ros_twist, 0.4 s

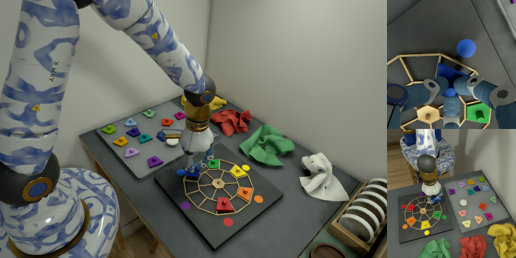R 402 -150 62, 1 0 -100, 99 17 0, 7, tips 0 -13 146, 10 6 146, -9 5 146. Base. Camera -47 -406 611, 67 40 -62, 55 -83 6

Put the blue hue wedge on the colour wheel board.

twist: {linear: {x: 0.003, y: 0.001, z: -0.018}, angular: {x: 0.00, y: 0.00, z: -0.05}}
gripper: {position: 0.000}
thumb: {thumb_x: 0.000, thumb_y: 0.000, thumb_z: 0.000}
index: {index_x: 0.000, index_y: 0.000, index_z: 0.000}
middle: {middle_x: 0.000, middle_y: 0.000, middle_z: 0.000}
cmd_vel: {linear: {x: 0.000, y: 0.000}, angular: {z: 0.000}}
